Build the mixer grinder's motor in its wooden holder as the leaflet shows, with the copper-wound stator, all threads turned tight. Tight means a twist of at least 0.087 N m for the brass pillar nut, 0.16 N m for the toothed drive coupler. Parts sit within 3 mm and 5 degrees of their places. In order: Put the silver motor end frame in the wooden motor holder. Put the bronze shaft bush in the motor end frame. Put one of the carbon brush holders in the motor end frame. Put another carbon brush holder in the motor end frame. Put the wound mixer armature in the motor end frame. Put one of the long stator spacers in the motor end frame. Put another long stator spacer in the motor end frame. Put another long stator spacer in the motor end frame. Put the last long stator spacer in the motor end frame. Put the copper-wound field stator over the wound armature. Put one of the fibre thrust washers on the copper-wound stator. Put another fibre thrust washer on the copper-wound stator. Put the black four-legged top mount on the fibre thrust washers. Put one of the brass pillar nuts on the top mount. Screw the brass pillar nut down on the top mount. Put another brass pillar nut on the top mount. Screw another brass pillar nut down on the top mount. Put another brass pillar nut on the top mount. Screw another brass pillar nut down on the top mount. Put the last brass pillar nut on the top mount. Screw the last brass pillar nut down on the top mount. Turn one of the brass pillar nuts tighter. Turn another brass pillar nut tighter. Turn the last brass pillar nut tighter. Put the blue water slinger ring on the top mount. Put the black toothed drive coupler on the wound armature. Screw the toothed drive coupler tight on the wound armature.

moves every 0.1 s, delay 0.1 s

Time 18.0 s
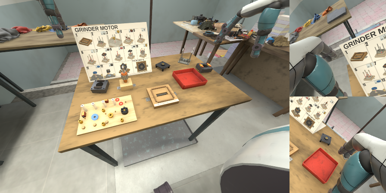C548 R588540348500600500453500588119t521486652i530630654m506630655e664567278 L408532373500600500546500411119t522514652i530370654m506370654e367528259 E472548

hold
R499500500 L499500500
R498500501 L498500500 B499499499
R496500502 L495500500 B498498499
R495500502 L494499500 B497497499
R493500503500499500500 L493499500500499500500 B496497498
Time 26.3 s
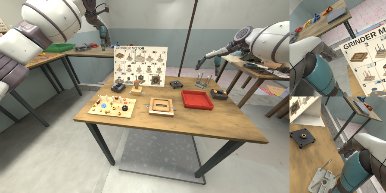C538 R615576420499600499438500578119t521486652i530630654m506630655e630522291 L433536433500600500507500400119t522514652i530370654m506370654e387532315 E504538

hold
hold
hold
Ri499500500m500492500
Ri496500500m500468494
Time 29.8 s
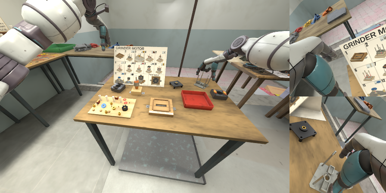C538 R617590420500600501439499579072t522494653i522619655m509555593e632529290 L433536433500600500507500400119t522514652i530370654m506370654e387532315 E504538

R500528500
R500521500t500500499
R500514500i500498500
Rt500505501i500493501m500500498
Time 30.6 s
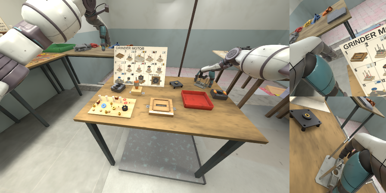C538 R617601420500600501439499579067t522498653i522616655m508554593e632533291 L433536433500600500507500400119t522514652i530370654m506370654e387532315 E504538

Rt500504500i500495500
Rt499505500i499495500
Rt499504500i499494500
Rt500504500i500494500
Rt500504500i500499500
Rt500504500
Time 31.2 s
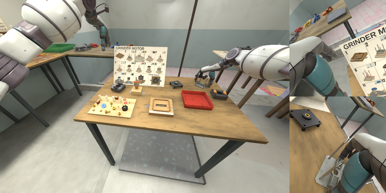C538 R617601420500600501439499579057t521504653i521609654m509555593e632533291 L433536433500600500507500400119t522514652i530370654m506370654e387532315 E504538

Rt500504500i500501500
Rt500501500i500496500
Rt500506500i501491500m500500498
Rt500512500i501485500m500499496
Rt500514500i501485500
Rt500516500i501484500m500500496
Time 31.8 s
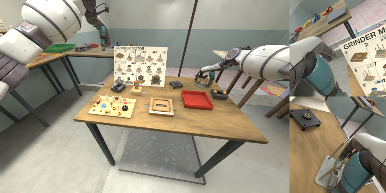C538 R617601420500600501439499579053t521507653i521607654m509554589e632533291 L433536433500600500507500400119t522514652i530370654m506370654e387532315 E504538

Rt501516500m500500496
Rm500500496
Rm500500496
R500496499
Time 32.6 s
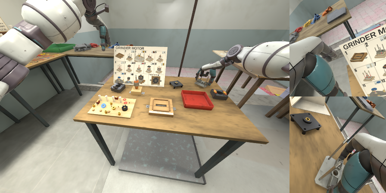C538 R614593419500600501437499577052t522508654i521606655m509554581e633529289 L433536433500600500507500400119t522514652i530370654m506370654e387532315 E504538

R468473477500493500500
R459486471500492500500
R456494469499491501500
R455496468499490501500e512498487
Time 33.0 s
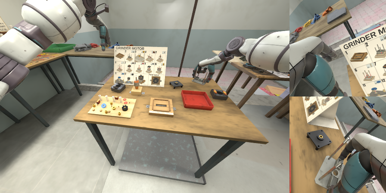C538 R599586408500600501428499570053t522508654i521606655m509555580e639523282 L433536433500600500507500400119t522514652i530370654m506370654e387532315 E504538

R455497468499489501500
R454497468499488500500
R454496468499488500500
R454496468500487501500
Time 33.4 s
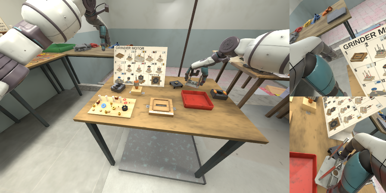C538 R580585394501600501418500557053t522508654i521606655m509555580e642521277 L433536433500600500507500400119t522514652i530370654m506370654e387532315 E504538

R454497467499487501500
R455498468499487501500
R454497468499488501500
R454497468499488501500
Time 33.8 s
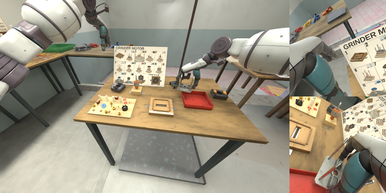C538 R561584380500600501409500541053t522508654i521606655m509555580e643520277 L433536433500600500507500400119t522514652i530370654m506370654e387532315 E504538

R454496468499488501500
R454497468499489500500
R454497468500490500500
R455498468500490501500e492499509
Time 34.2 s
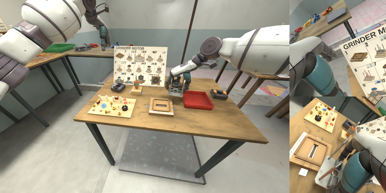C538 R541583367500600501403500526053t522508654i521606655m509555580e640517279 L433536433500600500507500400119t522514652i530370654m506370654e387532315 E504538

R456498469499491501500
R462505473499493501500
R471515480499495500500
R484522488499497500500
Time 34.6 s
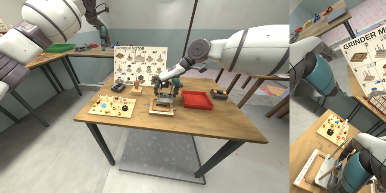C538 R526586355500600501401500516053t522508654i521606655m509555580e637517283 L433536433500600500507500400119t522514652i530370654m506370654e387532315 E504538

R493521495
R499514499
R500505500
hold
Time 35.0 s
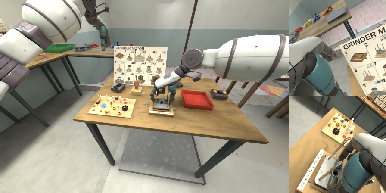C538 R524592354500600500401500514053t522508654i521606655m509555580e636519284 L433536433500600500507500400119t522514652i530370654m506370654e387532315 E504538

hold
hold
R501500499503500503500
R501500498505500504500
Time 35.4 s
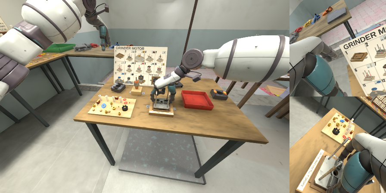C538 R524592354499600502401498514053t522508654i521606655m509555580e637519284 L433536433500600500507500400119t522514652i530370654m506370654e387532315 E504538

R501502498505500504500
R500503499504500503500
R500503499
R500500499
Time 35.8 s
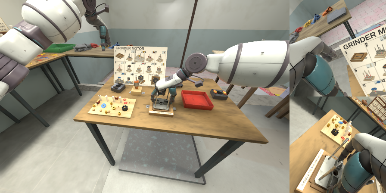C538 R524593354494600507401493514053t522508654i521606655m509555580e639522281 L433536433500600500507500400119t522514652i530370654m506370654e387532315 E504538

R501499498
R502499497t500516499m500501499
R501500498498500498500
R500501501496500497500
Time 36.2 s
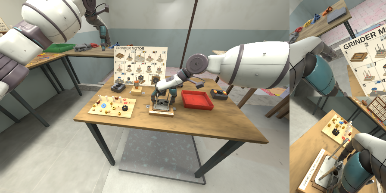C538 R524594353495600506401494514053t521508653i521607655m509556579e639521281 L433536433500600500507500400119t522514652i530370654m506370654e387532315 E504538

R498502503496500497500
R498502502496500497500
R499501502
R499500501499500499500
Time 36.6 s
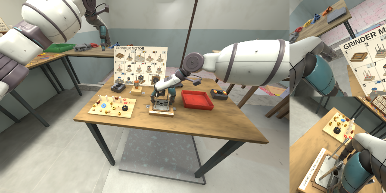C538 R524595354499600501401499514053t521508653i521607655m509556579e636520284 L433536433500600500507500400119t522514652i530370654m506370654e387532315 E504538

R499500500
hold
hold
R500499500 Lm500501500
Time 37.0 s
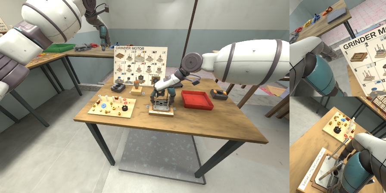C538 R523595354499600501401499514053t521508653i521607655m509556579e636520284 L433536433500600500507500400119t522514652i530370654m506370654e387532315 E504538

Li498500500m500518500
Li495500500m500550485
Li493500499m502567457
Li494500499m503555442
Lm503527454
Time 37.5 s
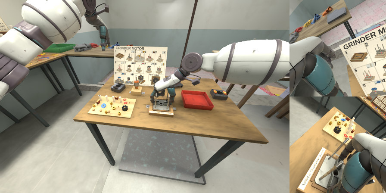C538 R523595354499600501401499514053t521508653i521607655m509556579e636520284 L433536433500600500507500400092t522514652i524371653m506431627e387532315 E504538

Lm501507478
Lm500501493
hold
hold
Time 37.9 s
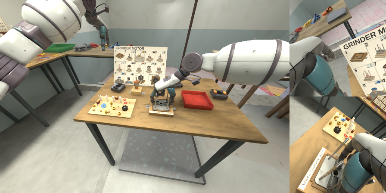C538 R523595354499600501401499514053t521508653i521607655m509556579e636520284 L433536433500600500507500400085t522514652i522371653m508445593e387532315 E504538

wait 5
R500500500t500509500i501491500 L501503494t500497501i499510502
R500499500t500502500i500498500 L503507487t500494501i500513502
R500492500t500499500i500501500 L505513475500501500500t500491501i500515501
R500483500 L508518465t500490500i500512500
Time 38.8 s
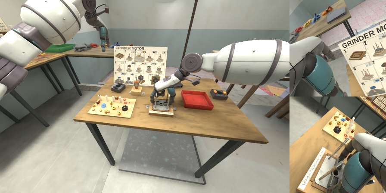C538 R523595354499600501401499514055t521507653i521608655m509556579e636520284 L434538430500600501507501400076t522510653i522381654m508445593e382535312 E504538

R500469499t500499500i500501500 L509523458499501500500t500490500i500511500
R500458499t500498500i500502500m500499503e500485496 L510524455499502500500t500489500i500511500e471516480
R500449500t500495500i500506500m500498508e499482496 L511524454t500489500i500511500e472514479
R501448500t500495500i500506500m500498509e498482496 L511525454499502499500t500488500i500511500e474514479
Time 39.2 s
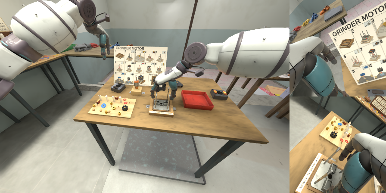C538 R524581354499600501401499514056t521505653i521609655m509555580e636514282 L438547412499600502505502400056t522497653i522396654m508445593e370543304 E504538

R507453500499502499500m500499509 L511525455498503499500t500489500i500511500
R517462500499505500500m500500506 L511525455498503500500t500489500i501511500
R532475500500509500500m500501505 L511525454498503500500t500489500i501511500
R546487500500512500500 L512525454t499489500i500504500e481510480
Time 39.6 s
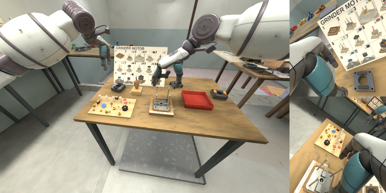C538 R529562354499600501402499519063t521501653i521614655m509554591e640508276 L443558393499600501501501400036t522483653i522409654m508445593e361549295 E504538

R553494499500514500500 L512524454499502500500t500490500i500504500e482508480
R555495500499515500500 L512524455499503500500t500491500e485508482
R555495500499517500500 L511525455t501495499i501509499m500500499e485508482
R554495501500518500500 L511526455498502499500t500501500i500500501m500500501e486507482
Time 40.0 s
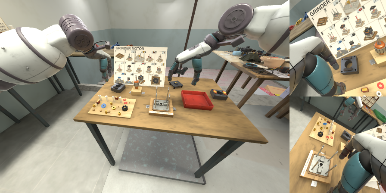C538 R550559354499600500408499539063t521501653i521614655m509555593e651510260 L447568374499600502498502400021t521471653i523414654m508445593e353552287 E504538

R554495500500519500500 L511525454498503500500t500499500i500500501e487507483
R554495499500519500500 L511525456t500497500i500502500m500500501e489507485
R554495500500519499500 L509530463499502500500t501484497i502516496m500500497e491509486
R554494501500519499500 L507533472t500498500i500499499m500500499e492510487
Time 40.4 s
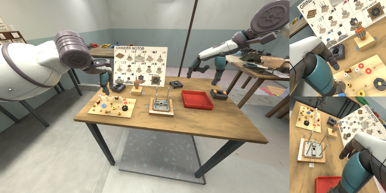C538 R573557354498600501422498563063t521501653i521614655m509555593e659513245 L452579355499600501495501400017t522469653i523418655m509446593e348555280 E504538

R554495501500519499500 L503529484i499495501e495509491
R554496500500518500500 L501519495m500500502
R554495500500516500500 L501510499i499496501m500500501
R554495500499515499500
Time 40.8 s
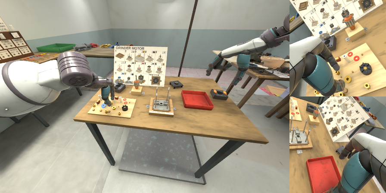C538 R596555354498600501442498582063t521501653i521614655m509555593e665517233 L453589349500600501494501400017t522468653i523416655m509446593e347558277 E504538

R552495500499512499500
R547496500500510499500e505511487
R536497500500506499500
R523498501500503499500
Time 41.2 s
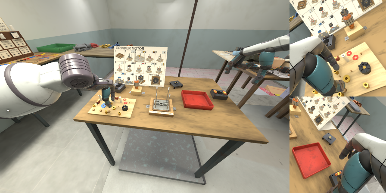C538 R617553354498600500457499590063t521501653i521614655m509555593e667521226 L453590349500600501494501400017t522468653i523415655m509446593e347558277 E504538

R510499501
hold
R500500500
hold
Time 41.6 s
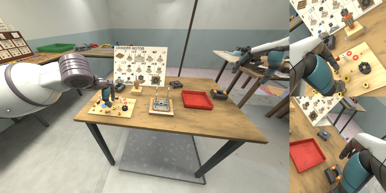C538 R621553354499600500458499591063t521501653i521614655m509555593e667522226 L453590349500600500494500400017t522468653i523415655m509446593e347558277 E504538

L501501500
L502505499
L503511499
L504517499
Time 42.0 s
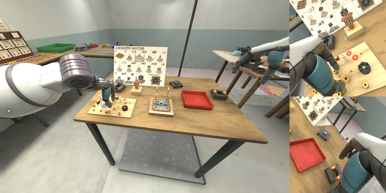C538 R621553354499600500458499591063t521501653i521614655m509555593e667522226 L454591349500600500494500400017t522468653i523415655m509446593e347559277 E504538

L504520499
L503517499
L501513499
hold
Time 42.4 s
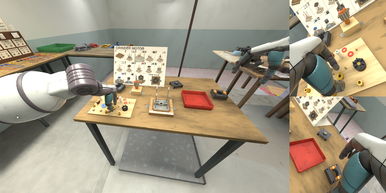C538 R621553354499600500458499591063t521501653i521614655m509555593e667522226 L455598349500600500494500400017t522468653i523415655m509446593e347563277 E504538

hold
L500500500
Lt500496500i501504500
Lt500495500i501506500
hold
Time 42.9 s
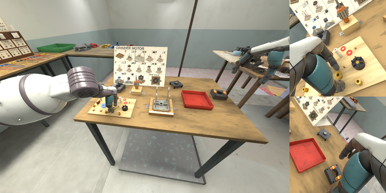C538 R621553354499600500458499591063t521501653i521614655m509555593e667522226 L455599349500600500494500400015t522467653i523417655m509446593e347563277 E504538

Lt500496500i501506500
Li500505500
Lt499497500i500506500
Lt500499500i500503499
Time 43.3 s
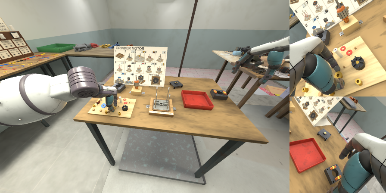C538 R621553354499600500458499591063t521501653i521614655m509555593e667522226 L455599349500600500494500400008t522463653i524423655m509446593e347563277 E504538

Lt500493498i501507497m500500497
Lt501488497i502512496m500501496
Lt501486496i502513496
Lm500500496
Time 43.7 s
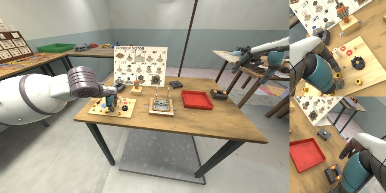C538 R621553354499600500458499591063t521501653i521614655m509555593e667522226 L455599349500600500494500400006t521462653i524425654m509446590e347563277 E504538

Lt502486496i502512496m500500496
Lm500500496
Lm500500496
Lt500497499i500504499m500500496
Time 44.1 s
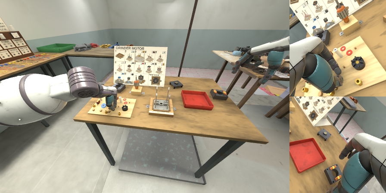C538 R621553354499600500458499591063t521501653i521614655m509555593e667522226 L455599349500600500494500400000t522452650i525435651m509446585e347563277 E504538

Lt499509503i498491503m500500508
Lt499505503i499494503
Lt499503503i499496503
Lt500497501
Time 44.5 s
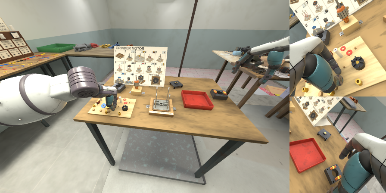C538 R621553354499600500458499591063t521501653i521614655m509555593e667522226 L455599349500600500494500400000t521457653i524428654m509446592e347563277 E504538

Lt500495500i500504500
Lt500494500i501505500
Lt500504500i500496500
Lt500509500i499491500
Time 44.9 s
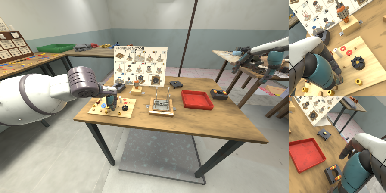C538 R621553354499600500458499591063t521501653i521614655m509555593e667522226 L455599349500600500494500400000t521452653i525432655m509446593e347563277 E504538

Lt500513500i498487500
Lt500512500i498487500
Lt500509500
Lt500505500
